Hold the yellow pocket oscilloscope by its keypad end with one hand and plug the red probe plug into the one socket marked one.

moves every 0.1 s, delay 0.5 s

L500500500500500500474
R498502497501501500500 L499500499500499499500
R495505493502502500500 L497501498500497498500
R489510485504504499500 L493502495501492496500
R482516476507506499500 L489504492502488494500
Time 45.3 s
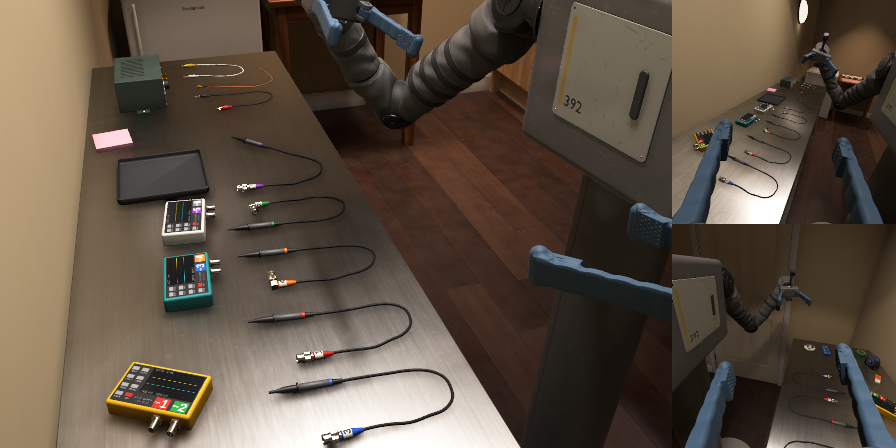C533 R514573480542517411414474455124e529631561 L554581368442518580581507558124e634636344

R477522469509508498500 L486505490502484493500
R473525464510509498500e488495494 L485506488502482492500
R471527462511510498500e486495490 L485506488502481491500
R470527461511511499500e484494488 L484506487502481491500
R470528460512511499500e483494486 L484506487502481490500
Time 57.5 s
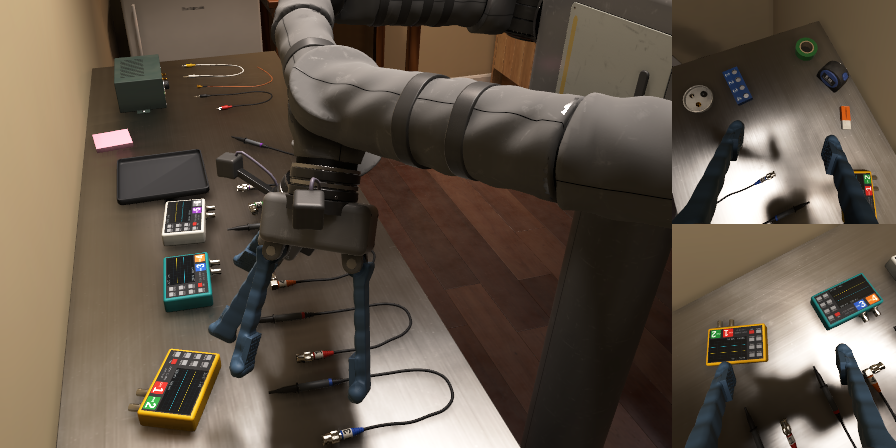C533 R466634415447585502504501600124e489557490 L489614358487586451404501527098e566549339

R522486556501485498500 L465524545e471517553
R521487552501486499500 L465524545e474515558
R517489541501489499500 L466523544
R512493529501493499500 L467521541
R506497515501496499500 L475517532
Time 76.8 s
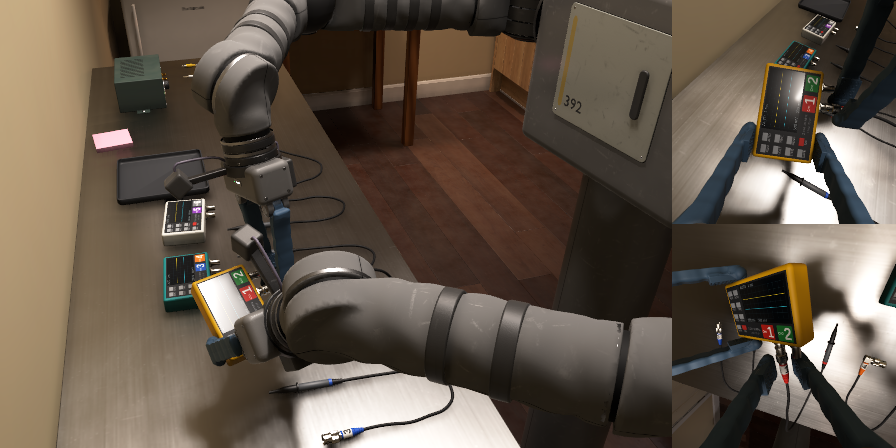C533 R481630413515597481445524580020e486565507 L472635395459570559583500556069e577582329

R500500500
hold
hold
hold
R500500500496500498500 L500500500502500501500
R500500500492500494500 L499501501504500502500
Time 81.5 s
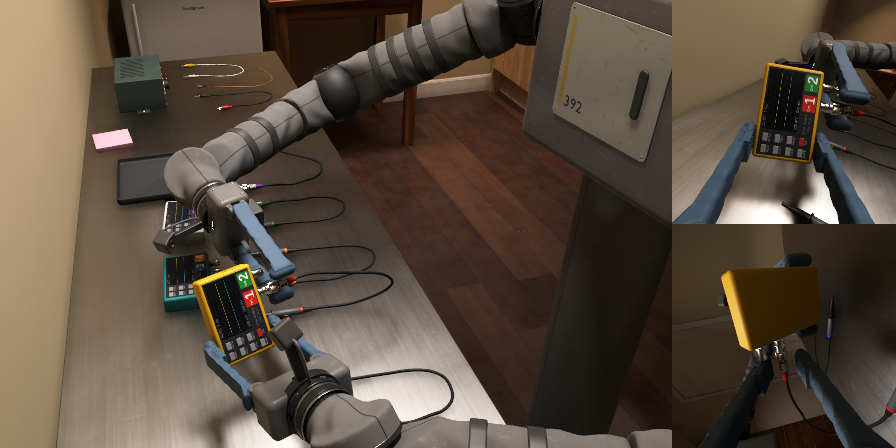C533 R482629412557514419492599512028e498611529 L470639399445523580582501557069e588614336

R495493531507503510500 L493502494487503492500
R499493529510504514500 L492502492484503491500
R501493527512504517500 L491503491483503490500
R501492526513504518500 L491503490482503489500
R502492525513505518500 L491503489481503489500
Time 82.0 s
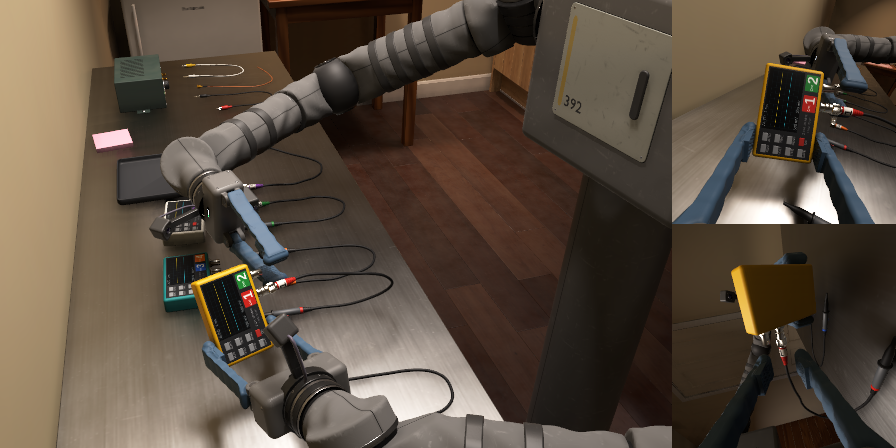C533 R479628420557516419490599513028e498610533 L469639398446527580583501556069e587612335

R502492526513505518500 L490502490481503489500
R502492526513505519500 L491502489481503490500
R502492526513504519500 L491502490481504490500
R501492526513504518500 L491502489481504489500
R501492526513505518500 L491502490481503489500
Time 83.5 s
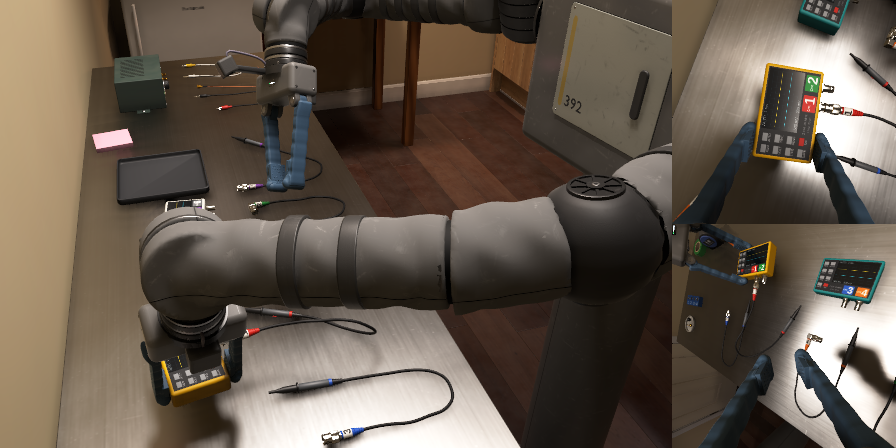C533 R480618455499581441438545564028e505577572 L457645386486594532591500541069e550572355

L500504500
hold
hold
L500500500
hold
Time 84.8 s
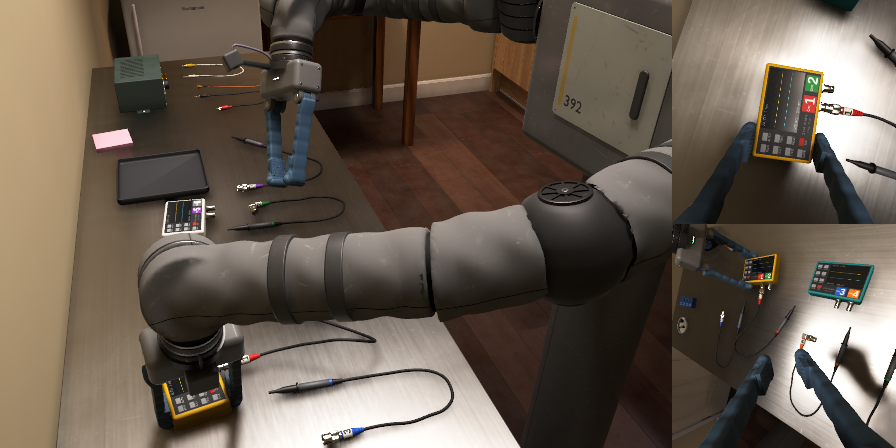C533 R480617456496582443437542565028e506576573 L457654385487595529591500541070e547576360

hold
L500496500
L500491499
L501481497
L504473496
L509464494
L515458492
L521453488
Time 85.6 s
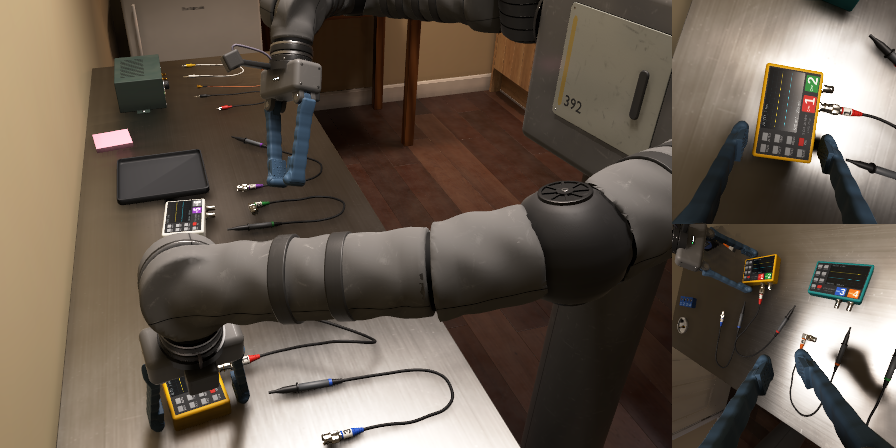C533 R480617456496582443437542565028e506576573 L457653385487595529591500541088e547575360

L524453488
L521462490
L516474493
L509486496
hold
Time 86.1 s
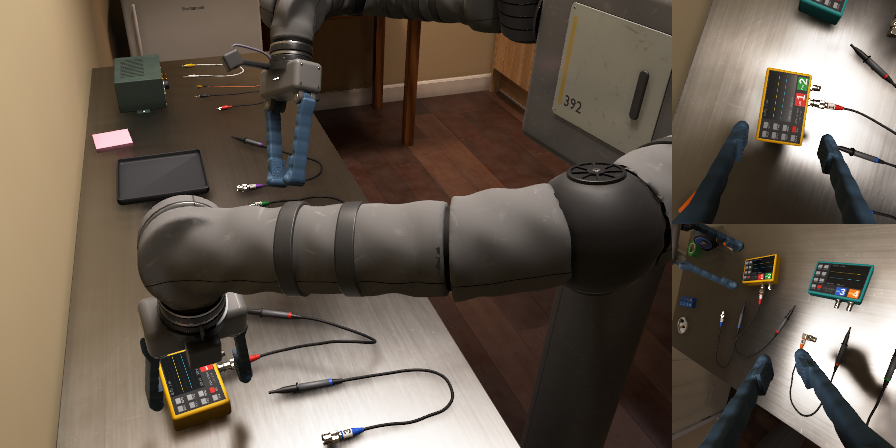C533 R480617456496582443437542565028e506576573 L460641383487595529591500541088e550568354

hold
hold
hold
hold
hold
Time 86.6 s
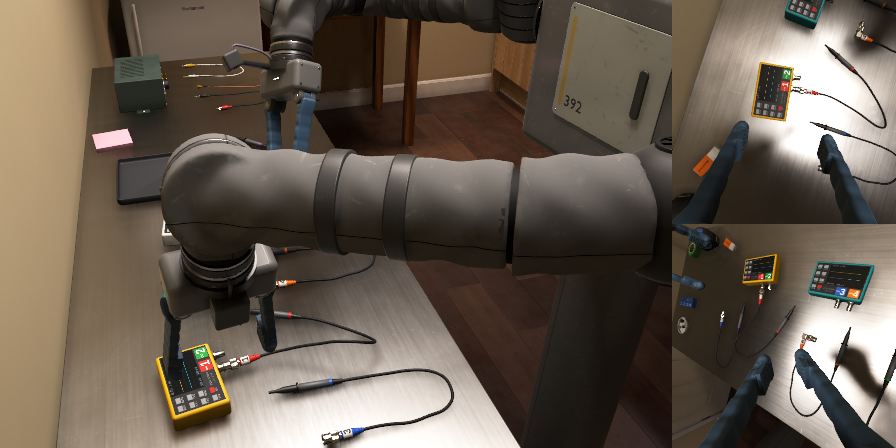C533 R480617456496582443437542565028e506576573 L468625379487595529591500541088e558558345

hold
hold
hold
hold
hold
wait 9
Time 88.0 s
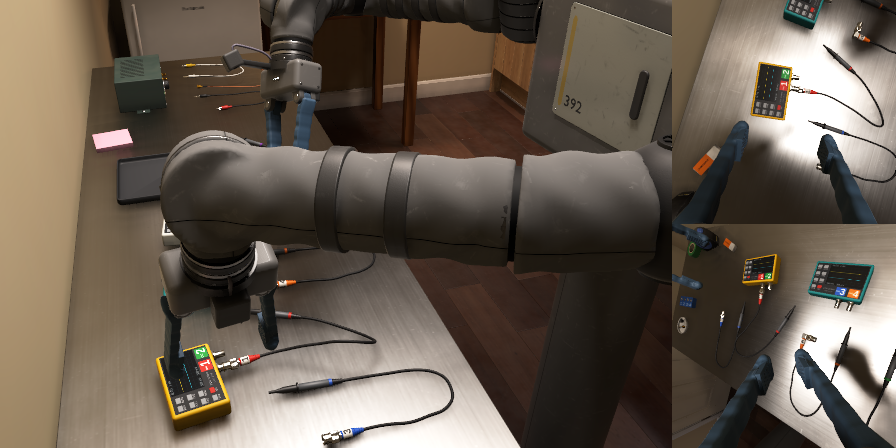C533 R480617456496582443437542565028e506576573 L468625379487595529591500541088e558558345

done
